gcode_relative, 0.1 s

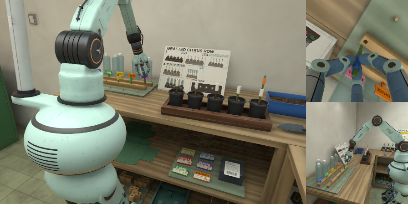R 595 33 111, 28 -14 -95, -2 99 -15, 8, tips 0 -12 146, 11 6 146, -10 6 147. Base. Camera -594 -481 474, 86 33 -39, 36 -93 2

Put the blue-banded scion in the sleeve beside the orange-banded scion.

G91 G1 X-1.1 Y-4.0 Z8.4 A0.0 B0.0 C0.0 S0.0
